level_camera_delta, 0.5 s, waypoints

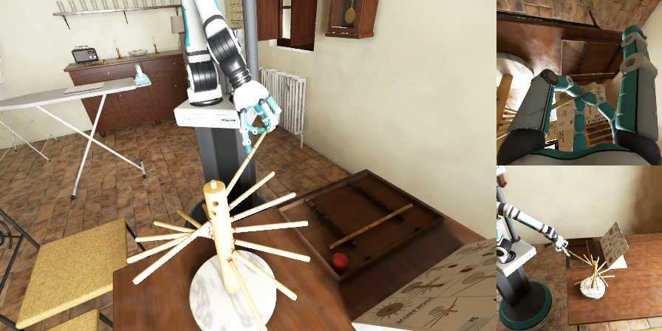R 34 302 636, 40 90 -16, 85 -43 -29, 5, tips 0 -10 131, 94 -30 144, 6 9 132, -6 9 132, -89 -29 145. Base. Camera 589, -4 55 84, 100 7 0

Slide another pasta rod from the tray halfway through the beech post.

R496500488500500500495t500514489i501500500m491485485r509485485l500500500
